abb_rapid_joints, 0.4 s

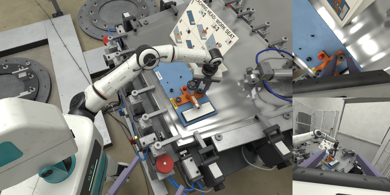R joints 63 32 -19 142 -109 69 24, 359 3 392, 45 89 -7, 89 -44 13, 128. L joints -60 142 15 47 -33 75 74, 548 516 57, -2 -1 -100, 100 0 -2, 36. Torso joints 311. Base. Camera 357 -86 939, -9 51 -86, 99 13 -3
T_ROB_R: MoveAbsJ [62.9,32.1,-19.0,142.3,-108.5,68.8,23.6], vmax, fine, tool0;
T_ROB_R: g_MoveTo 128.0;
T_ROB_L: MoveAbsJ [-60.0,142.4,15.0,46.8,-32.6,75.1,73.6], vmax, fine, tool0;
T_ROB_L: g_MoveTo 35.7;
Set_torso [311.1];
Set_base [0.0,0.0,0.0];

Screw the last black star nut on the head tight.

T_ROB_R: MoveAbsJ [63.0,32.1,-18.9,142.2,-108.5,68.8,23.6], vmax, fine, tool0;
T_ROB_L: MoveAbsJ [-59.4,142.8,13.9,47.3,-31.6,74.5,127.0], vmax, fine, tool0;
